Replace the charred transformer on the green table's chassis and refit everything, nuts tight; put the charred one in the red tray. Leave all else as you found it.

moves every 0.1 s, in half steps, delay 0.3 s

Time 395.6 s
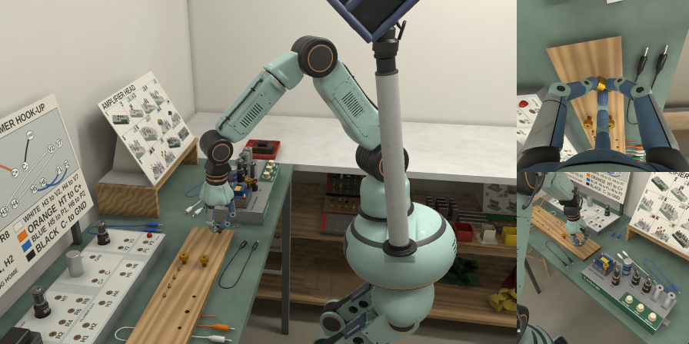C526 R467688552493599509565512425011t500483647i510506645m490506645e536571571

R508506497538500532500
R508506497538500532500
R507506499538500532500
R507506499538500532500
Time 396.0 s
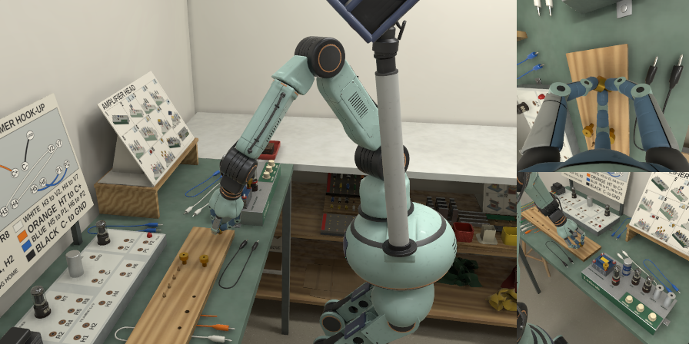C526 R468688552470588537557547433011t500483647i510506645m489506645e538571564

R507506499538502532500
R505506498536502532500
R503506499530500527500
R503504499524500520500
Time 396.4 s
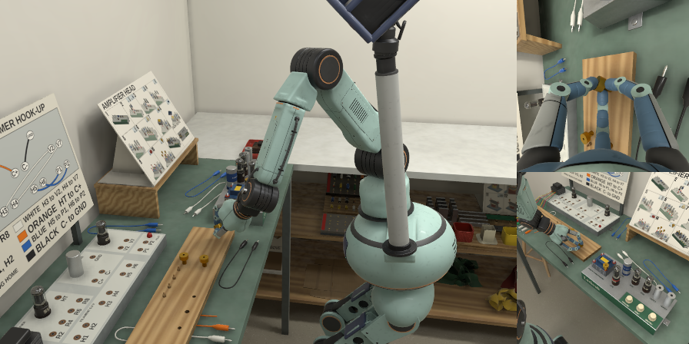C526 R470689552450562560540579453011t500483647i510506645m489506645e533579549

R503502499515500511500
hold
hold
R501500503
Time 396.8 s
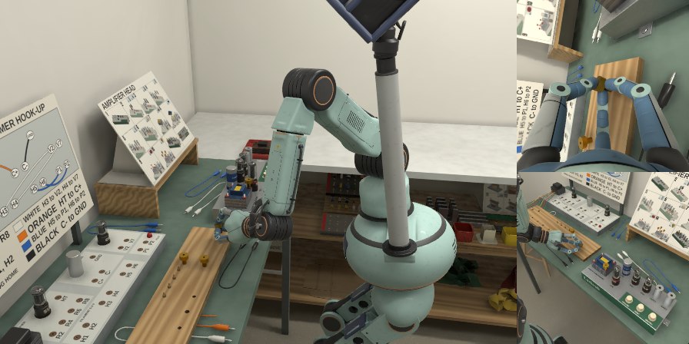C526 R470689552441540570526592469011t500483647i510506645m489506645e530586541

R501502503
R499512502
R500522500
R500524500
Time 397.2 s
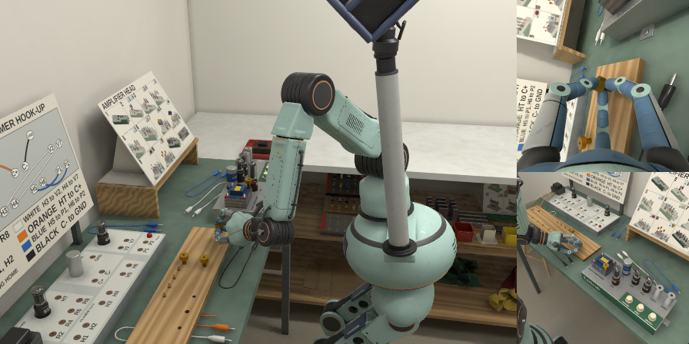C526 R470689552441538571524593471011t500483647i510506645m489506645e529587540

R502520501
R502516501
R500512500
hold
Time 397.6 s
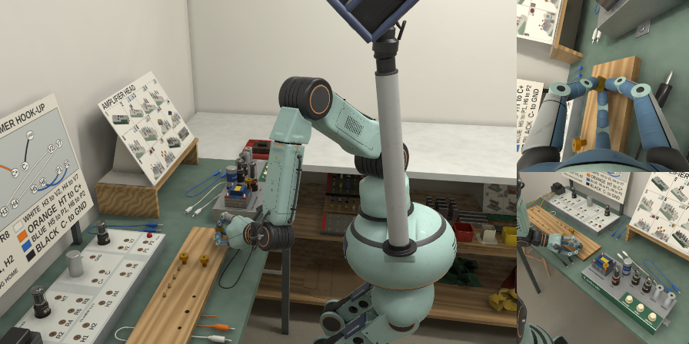C526 R470693552441538571524593471011t500483647i510506645m489506645e527590539

hold
R500504500t500513494m502495499
hold
hold
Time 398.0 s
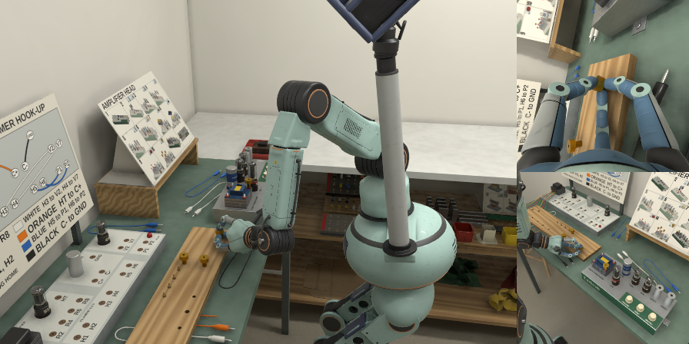C526 R470695553441537571524593471011t500482647i511504645m490504645e526592538

hold
R500506500
hold
Ri498496499
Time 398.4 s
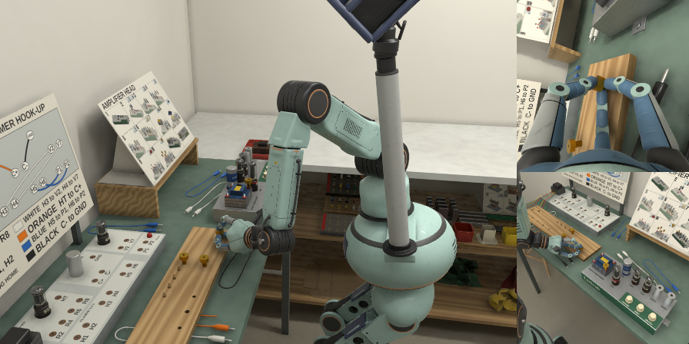C526 R470695552441537571524593471011t500482647i511504645m490504645e526592538

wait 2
Rt500507497i499498499m501498499
Rt500500499i500500499m501500500
Rt500498500i502501500m498501500
Rt500497500i504502500m496502500
Rt500493500i511507501m488508501
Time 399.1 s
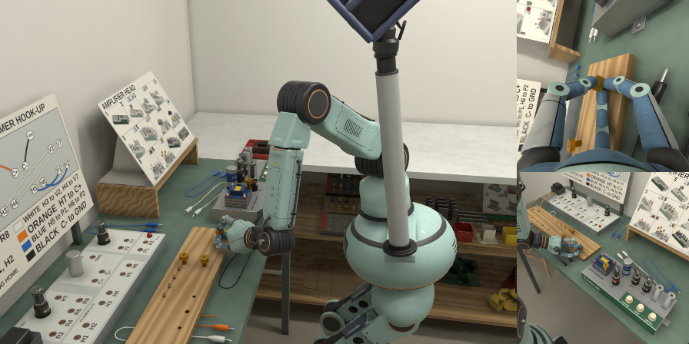C526 R471695552441537571524593472012t500481647i511504645m490504645e526592538

Rt500493499i509507501m487509501
Rt500496499i507506501m487512502
Rt500502499i505506502m489512502
R498504499i505506502m490512503
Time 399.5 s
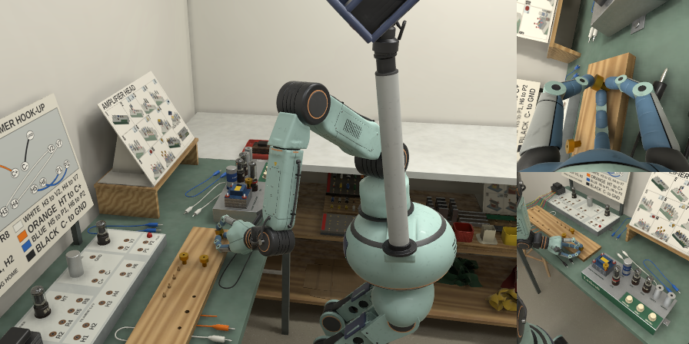C526 R471696553441538571524593471024t500474648i517507645m485504645e526592538

Ri504506502m491512503
R498504499i504507502m491513503
R498502499i504507502m492513503
R498500499i504507501m492514502
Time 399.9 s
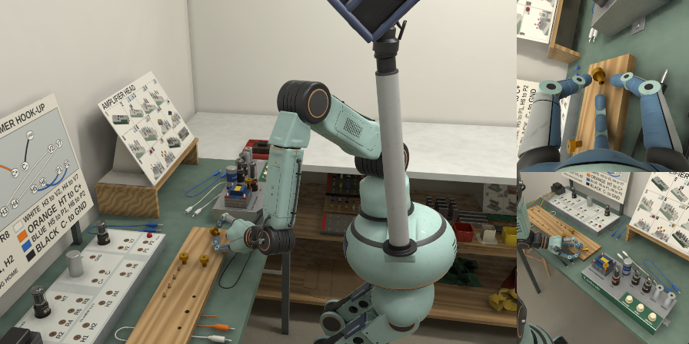C526 R471695553441538571524593471032t500473646i520509646m479507645e526592538

R498500499i504507501m494514502
R498500499m495513502
Rm497512502
R501504498
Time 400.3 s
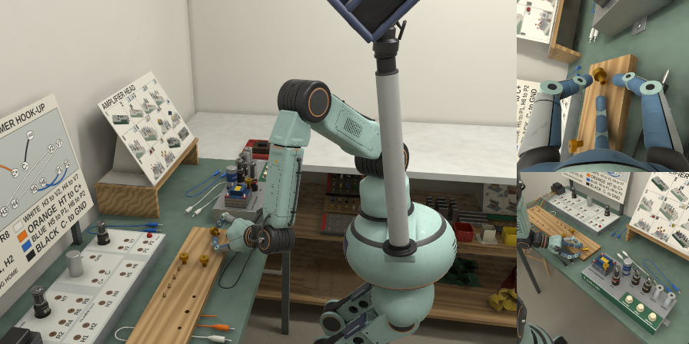C526 R470695553441538571524593471036t500474646i522512647m475511646e527591538

Ri501503501m498510501
Ri501502501m499510501
R502504495
R507504490i500501501m500509501
R511504485m501509501
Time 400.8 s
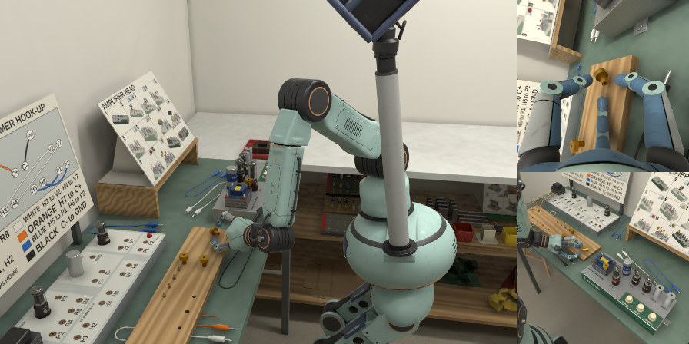C526 R470694553441538571524593471039t500474646i524515647m475514647e527591538

R514504484i499500500m502508501
R516502483
R518498480i499499499m502508500
R515480481i499498499
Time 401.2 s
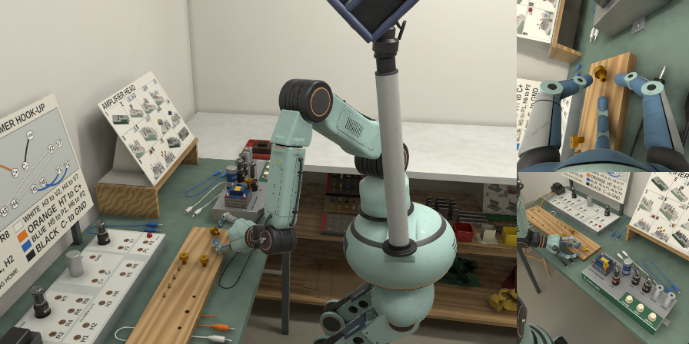C526 R472694551441538571524593471039t500474646i524515648m475514648e528591537

R511454485m501506499
R509444491m500497499
R506454496m500493499
R502472496m500493500
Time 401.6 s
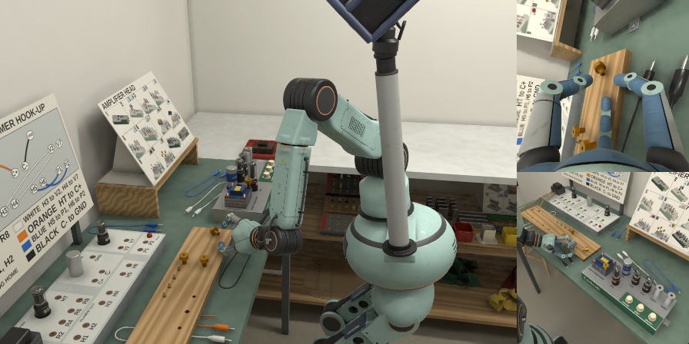C526 R475691547441538571524593471039t500474646i523514647m478521648e530590536

R501488498
hold
R500500500
hold
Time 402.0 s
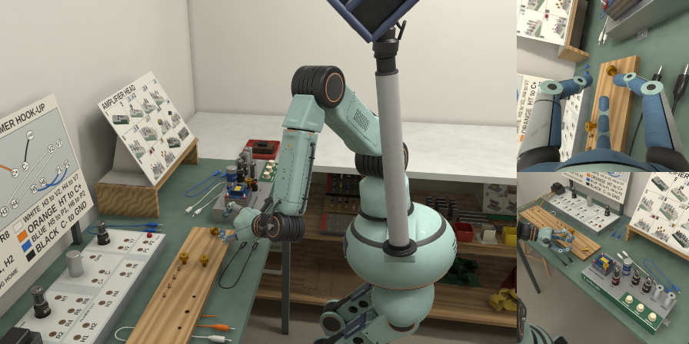C526 R476682546441538571525593471036t500474646i523513647m477514647e535583539

R499500502490500493500t500502500i498498499m503498499
R498498505474500480500t500505498i493496497m507495497
R494496508464500468500t500501500i498499500m503498499
R491496511461500465500t500503499i495498499m505497498
R488498512458500466500t500499501i501501501m500500501
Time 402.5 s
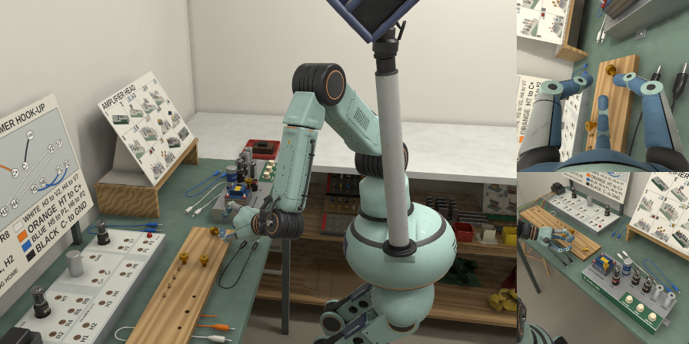C526 R476682546442544569528590466033t500475646i521512646m479512647e536582540

R487498514458500466500i502501501m497502501
R485498519460500467500
R479498521460500467500
R479498523458500466500
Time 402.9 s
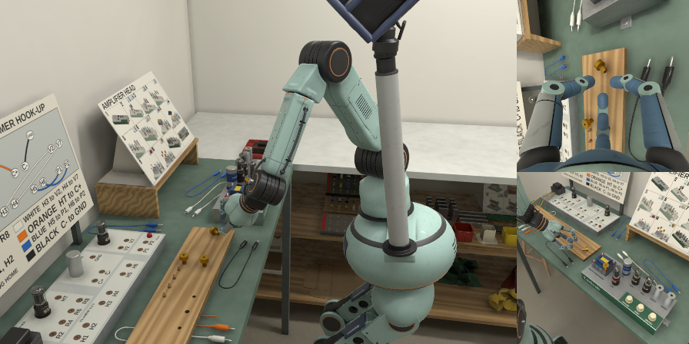C526 R474683548458575551548567443026t500477646i518511645m483510645e541571555

R478500525460500467500
R478500525460500467500
R482502520460500467500
R484502515468500474500
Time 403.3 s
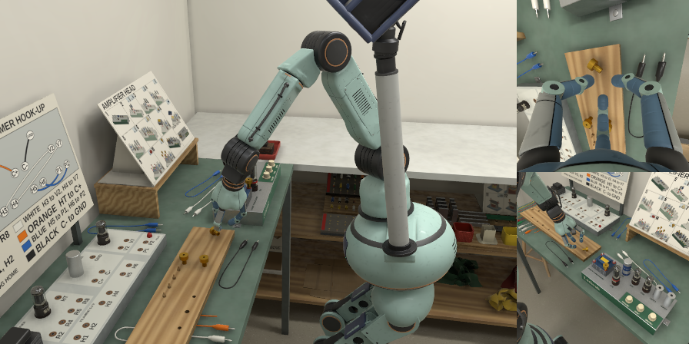C526 R471683552480595526560533427031t500477646i520512646m480512646e542567568

R488502512483498488500
R492502507
R496500505
R498500504
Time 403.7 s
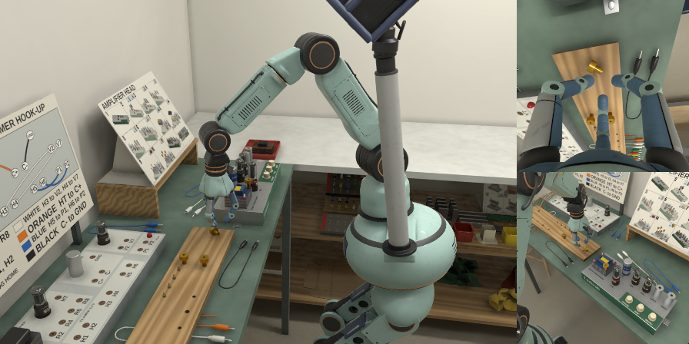C526 R467684556500600500564500423031t500477646i520512646m480512646e536570575

hold
hold
R500500500
hold
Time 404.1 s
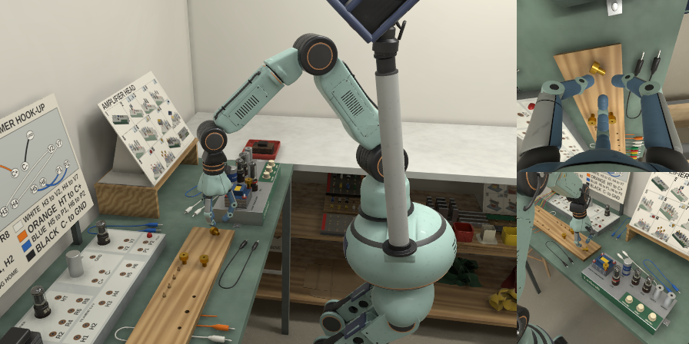C526 R467684557500600500564500423031t500477646i520512646m480512646e536571575

R497502503494502495500
R491506509482502485500
R487514520474500480500
R481522529471500476500
R481528527471500476500
R486532516471500476500
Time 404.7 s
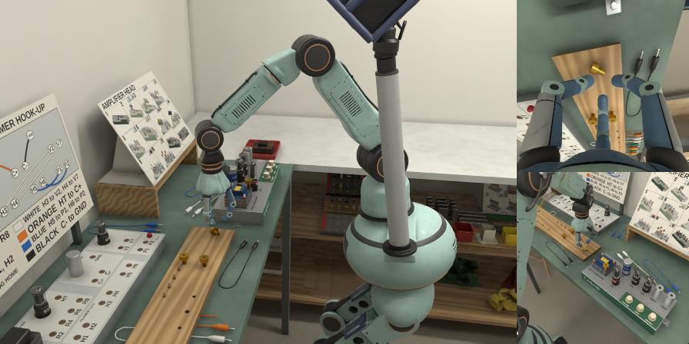C526 R466684558505600494563492423031t500477646i520512646m480512646e533572577

R495530506477500483500
R502524501
R504518495
R505516494500502500500
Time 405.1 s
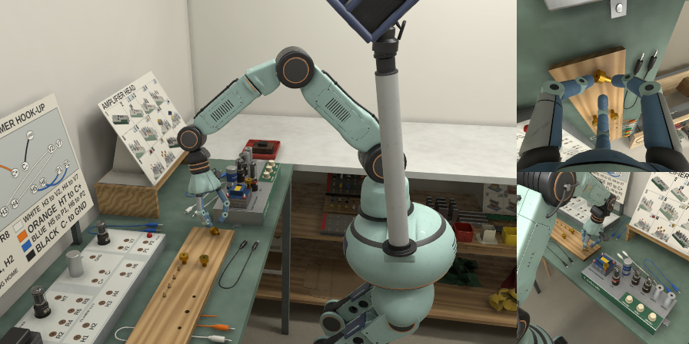C526 R463690562523594473560465428031t500477646i520512646m480512646e522582582

R504512495
hold
hold
Rt500504500i496498500m503498500
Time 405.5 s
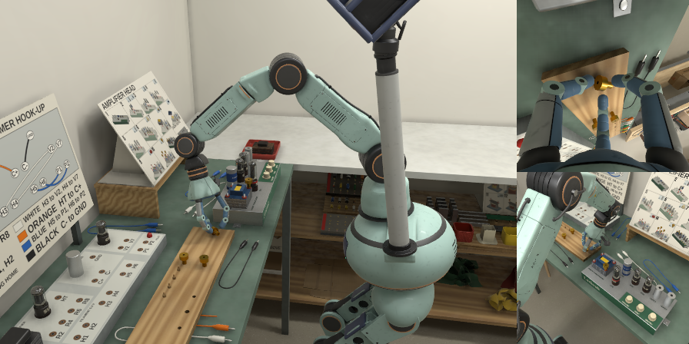C526 R464694561525591468558459429031t500477646i520512646m480512646e518585583

hold
Ri496498500m503498500
Rt500504500i496498500m504498500
Ri496498500m504498500
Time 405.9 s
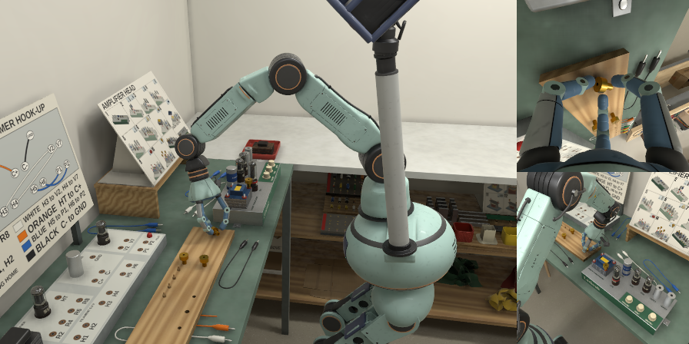C526 R464695561525591468558459429027t500479646i519511646m481511646e518585583

Rt500504500i496497500m504498500
Rt500504500i496497500m504498500
Rt500499500i499499500m500499500
Rt500502499i495497497m504497498
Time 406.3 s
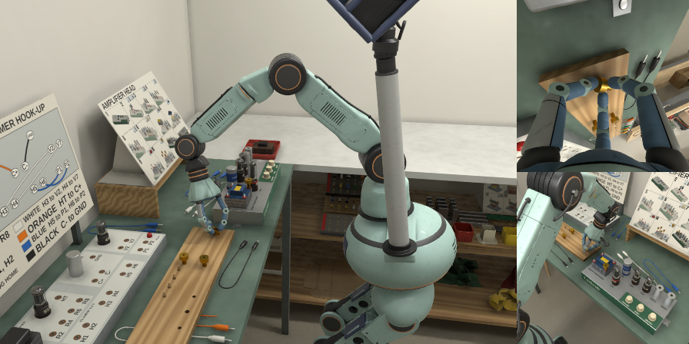C526 R464695561525591468558459429017t500484646i514508647m486509647e518585583

Rt500506497i491494495m508495496
R500502500t500509496i489493494m511494494
R500504500m509495495
R500506500i492494495m507495496
Ri492493495m506494496
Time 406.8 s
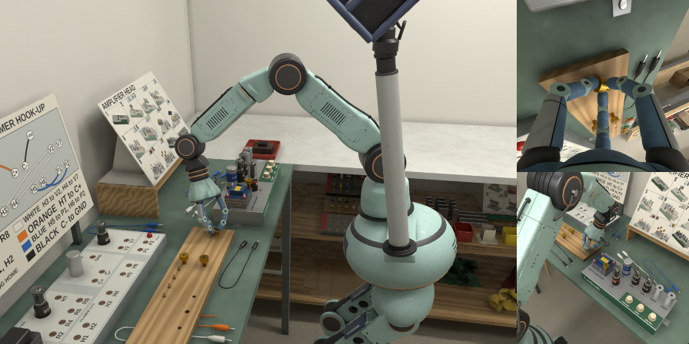C526 R464695561525591468558459429015t500484646i513508646m487508646e518585583

hold
Rt500507497i493492495m506493496
hold
hold
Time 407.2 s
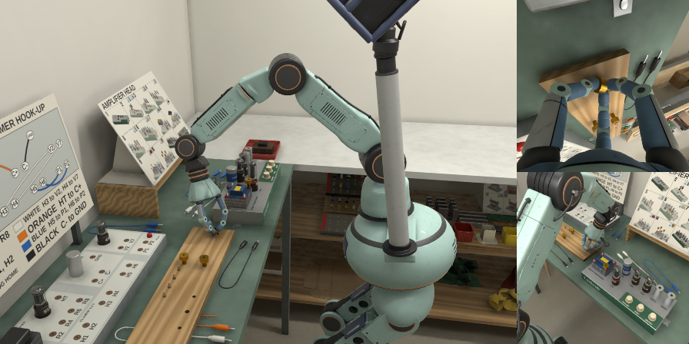C526 R464695561525591468558460429012t500485646i511508646m489508645e518586583

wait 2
Ri494491495m505492496
R500498500
R500492500
R500486500t500507497i496493497m503495498
